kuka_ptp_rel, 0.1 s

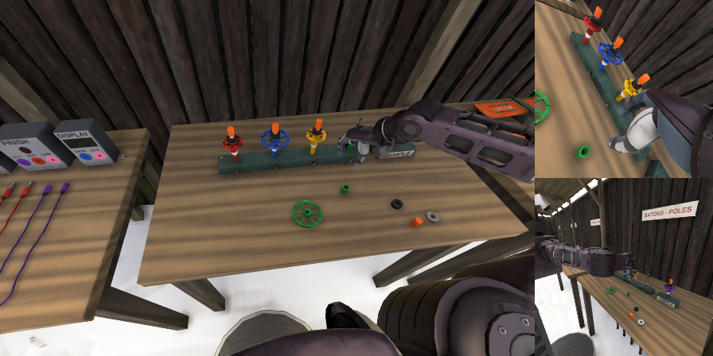R joints 98 91 -108 111 81 -44 9, 437 -375 132, 1 0 -100, 97 24 0, 39, tips 13 13 105, 20 65 106, 6 65 105, -8 33 55, -18 33 50. Torso joints 698. Base. Camera 121 -28 563, 58 -20 -79, -33 -95 0

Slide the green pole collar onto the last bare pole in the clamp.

PTP_REL {A1 -2.07, A2 0.32, A3 -1.47, A4 -0.10, A5 -1.69, A6 3.29, A7 0.46}
GRIP(39.3)
